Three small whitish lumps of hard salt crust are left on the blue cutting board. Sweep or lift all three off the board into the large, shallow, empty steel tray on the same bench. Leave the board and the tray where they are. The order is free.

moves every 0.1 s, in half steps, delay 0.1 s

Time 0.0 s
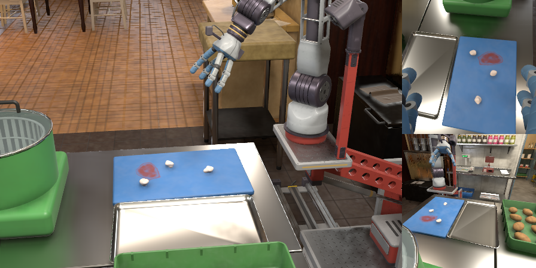C526 R505632618443579477470505595126t518426647i518574647m482574647r482426647e601567704

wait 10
R492506503500496500500t500504500i500496500m500496500r500504500
R481514505500490500500t500507500i500493500m500493500r500507500
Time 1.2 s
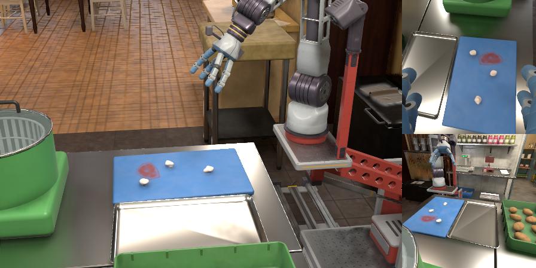C526 R504632618443579477469505595126t518427647i518572647m482572647r482428647e601567704

R466528511502480500500t500510500i500491500m500491500r500509500
R453538516502470500500t500510500i500490500m500490500r500510500
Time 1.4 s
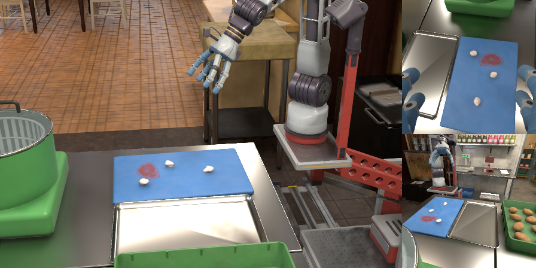C526 R502634619444579475465505594120t518432647i518568647m482568647r482432647e601567703

R445550519502464500500t500508500i500490500m500490500r500510500
R445556519502464502500t500506500i500490500m500490500r500510500
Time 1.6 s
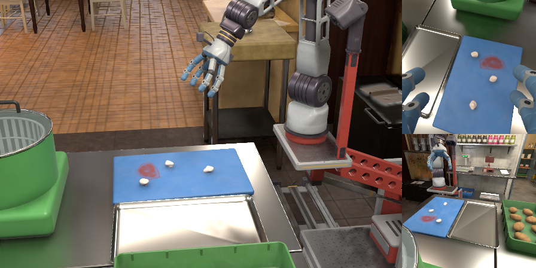C526 R497638620448579469455505589106t518439647i518561647m482561647r482439647e599567702

R447562519504464503500t500505500i500489500m500489500r500511500
R449568517504462503500t500506500i500489500m500489500r500511500
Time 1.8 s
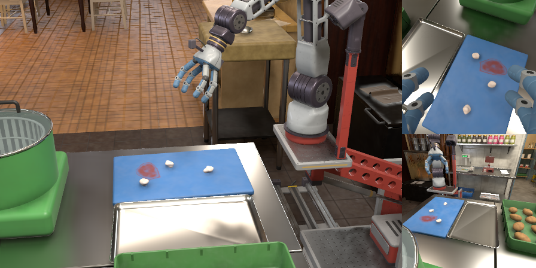C526 R492644622452579463444504583096t518443647i518555647m482555647r482445647e596567700

R453578516504462501500t500507500i500489498m500489498r500511498
R456586514502462502500t500508499i500489493m500489493r500511493
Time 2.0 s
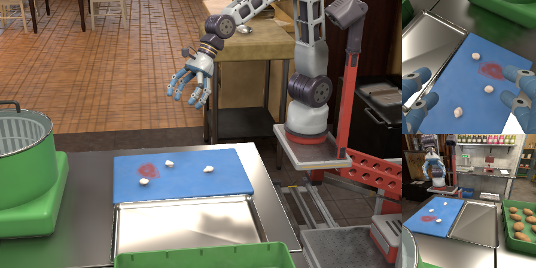C526 R487652624457580458433503574085t518447647i518548647m482548647r482452647e591568698

R460596513502462502500t500508500i500489489m500489489r500511489
R464602513502462502500t500508496i500490486m500490486r500510486
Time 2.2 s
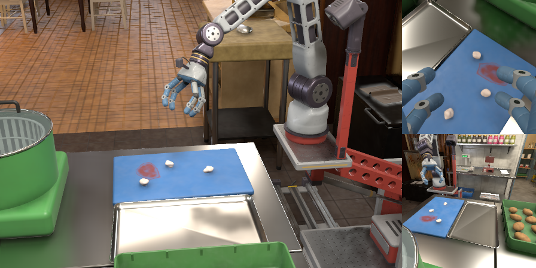C526 R482661625462580453424502565072t518452647i518540642m482540642r482460642e584569696

R470606512502464500500t500509492i500496493m500496493r500504493
R472606510502466500500t500509490i500497495m500497495r500503495
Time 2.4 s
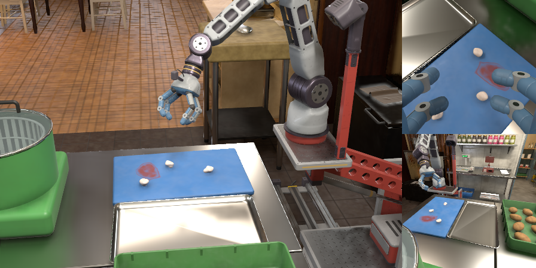C526 R479671626468580449416502554059t518458644i518533634m482533634r482467634e575571693

R477606509504466501500t500508489
R479602507502468502500t500503495
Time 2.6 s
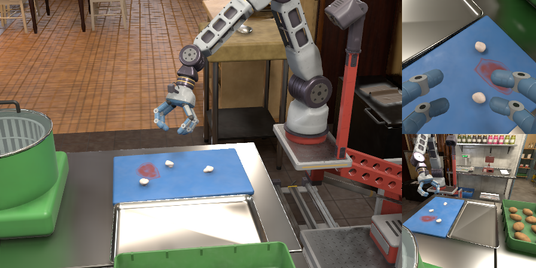C526 R476685628476581446409501542050t518465636i518532631m482532631r482468631e561577690

R485590506502474502500t500502496
R487574504502480500500t500502498
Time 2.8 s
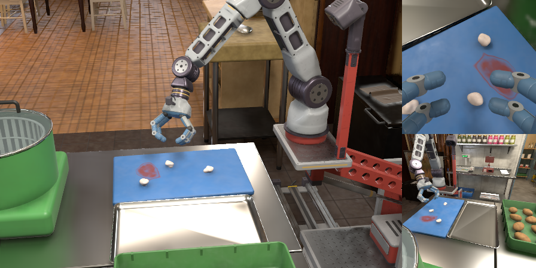C526 R475693628480580444406501534049t518466633i518531631m482531631r482469631e557579689

R494548501502486500500t500502500i500498499m500498499r500502499
R496532501500490500500t500503501i500492497m500492497r500508497
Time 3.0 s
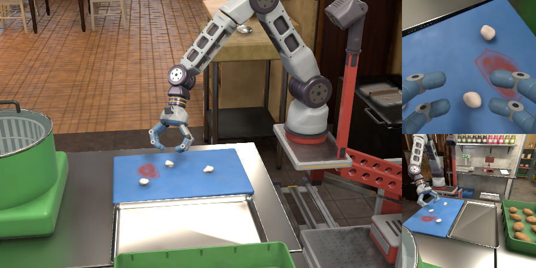C526 R474699628484581444404501528047t518468632i518531631m482531631r482469631e550583687

Rt500501499i500501500m500501500r500499500
R498506502i500502501m500502501r500498501
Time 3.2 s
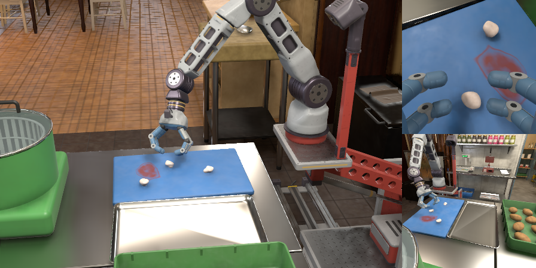C526 R474702628485581443403500525042t518469633i518527629m482527629r482473629e548585687

hold
hold
